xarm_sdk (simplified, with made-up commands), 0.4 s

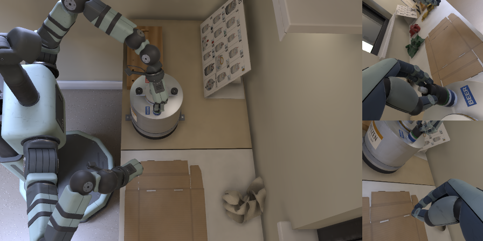R 360 -265 1047, 0 0 -100, 83 56 0, 0, tips 13 37 104, 14 46 105, 5 37 57, -8 35 51. L 478 -21 1052, 4 -6 -100, -23 97 -6, 16, tips 12 -23 104, 22 -50 105, 7 -53 105, -8 -36 47. Base. Camera 372 -599 2264, 14 38 -91, 99 -14 9
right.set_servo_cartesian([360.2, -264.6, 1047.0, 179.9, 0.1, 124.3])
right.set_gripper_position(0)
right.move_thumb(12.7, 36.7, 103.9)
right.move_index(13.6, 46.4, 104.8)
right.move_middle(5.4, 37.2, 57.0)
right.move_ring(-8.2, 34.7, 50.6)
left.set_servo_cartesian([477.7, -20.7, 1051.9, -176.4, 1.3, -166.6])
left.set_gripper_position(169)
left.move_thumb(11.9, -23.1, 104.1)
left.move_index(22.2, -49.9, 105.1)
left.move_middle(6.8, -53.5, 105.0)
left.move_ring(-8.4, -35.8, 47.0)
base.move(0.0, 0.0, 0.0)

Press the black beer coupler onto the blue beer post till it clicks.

right.set_servo_cartesian([360.2, -264.7, 1047.0, 180.0, 0.2, 124.3])
right.set_gripper_position(352)
right.move_thumb(12.6, 7.4, 104.8)
right.move_index(12.5, 70.5, 105.8)
right.move_middle(5.4, 36.2, 60.6)
right.move_ring(-8.2, 33.6, 55.1)
left.set_servo_cartesian([478.1, -20.5, 1054.5, -176.8, 1.2, -165.7])
left.set_gripper_position(200)
left.move_thumb(12.6, -21.1, 103.9)
left.move_index(23.2, -50.8, 105.2)
left.move_middle(8.5, -55.1, 105.4)
left.move_ring(-8.4, -35.3, 47.5)
base.move(0.1, 0.0, 0.0)
